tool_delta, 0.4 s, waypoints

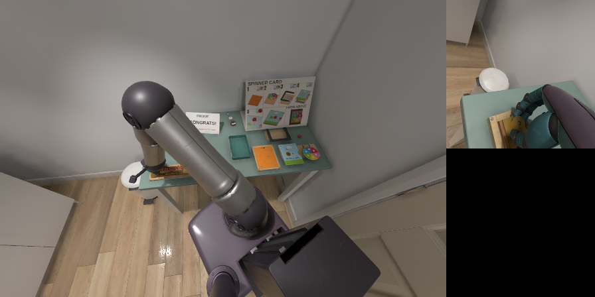R -365 749 362, 0 100 -1, -77 1 64, 17, tips 14 31 124, 24 63 125, 6 63 124, -10 43 56, -22 42 51. Base. Head -32 56. Camera 790, 0 83 56, 100 0 0

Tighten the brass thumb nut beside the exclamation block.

R500501500499499532485t505519494i498489497m500492497r499499500l500500500 B500500500
